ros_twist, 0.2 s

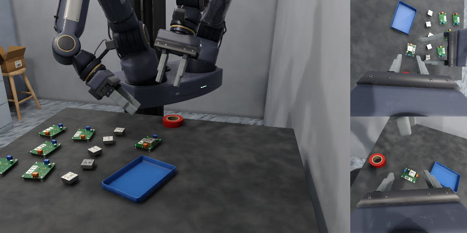R 379 -410 101, 59 48 -65, 75 -62 21, 82. L 432 -335 171, 11 -46 -88, -85 -51 16, 38. Camera 1040 -834 396, -70 60 -38, 65 76 0

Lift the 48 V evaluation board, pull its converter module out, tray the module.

right_twist: {linear: {x: 0.019, y: 0.006, z: -0.047}, angular: {x: 0.32, y: 0.07, z: -0.65}}
right_gripper: {position: 0.082}
left_twist: {linear: {x: -0.021, y: -0.099, z: -0.005}, angular: {x: -0.05, y: -0.29, z: -0.23}}
left_gripper: {position: 0.038}
